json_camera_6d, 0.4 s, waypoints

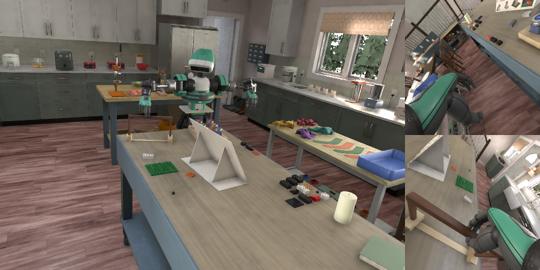R -377 -129 1971, -8 93 35, 11 36 -93, 12, tips 15 33 124, 24 60 125, 6 60 125, -10 40 61, -21 40 55. L 397 -239 2424, -8 93 35, -42 -35 84, 61, tips 15 -9 124, 24 -84 125, 6 -85 125, -10 -40 66, -22 -39 59. Base. Camera 770, 8 -94 -34
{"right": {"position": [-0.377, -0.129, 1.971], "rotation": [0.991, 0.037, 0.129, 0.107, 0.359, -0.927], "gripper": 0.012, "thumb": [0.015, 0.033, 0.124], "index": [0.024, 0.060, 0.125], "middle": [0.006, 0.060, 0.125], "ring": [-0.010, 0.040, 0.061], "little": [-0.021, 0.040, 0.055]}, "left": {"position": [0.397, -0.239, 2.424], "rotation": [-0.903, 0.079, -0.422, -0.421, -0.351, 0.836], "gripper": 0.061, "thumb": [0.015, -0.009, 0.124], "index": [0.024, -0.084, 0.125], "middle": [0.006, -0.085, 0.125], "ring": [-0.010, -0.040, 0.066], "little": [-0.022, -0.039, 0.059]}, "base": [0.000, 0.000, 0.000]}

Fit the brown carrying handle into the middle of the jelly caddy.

{"right": {"position": [-0.344, -0.179, 1.965], "rotation": [0.964, -0.015, 0.265, 0.252, 0.360, -0.898], "gripper": 0.001, "thumb": [0.018, 0.058, 0.114], "index": [0.022, 0.047, 0.120], "middle": [0.005, 0.047, 0.119], "ring": [-0.010, 0.041, 0.058], "little": [-0.021, 0.040, 0.053]}, "left": {"position": [0.397, -0.239, 2.424], "rotation": [-0.903, 0.079, -0.422, -0.421, -0.351, 0.836], "gripper": 0.061, "thumb": [0.015, -0.008, 0.124], "index": [0.024, -0.084, 0.125], "middle": [0.006, -0.085, 0.125], "ring": [-0.010, -0.040, 0.065], "little": [-0.022, -0.040, 0.059]}, "base": [0.000, 0.000, 0.000]}
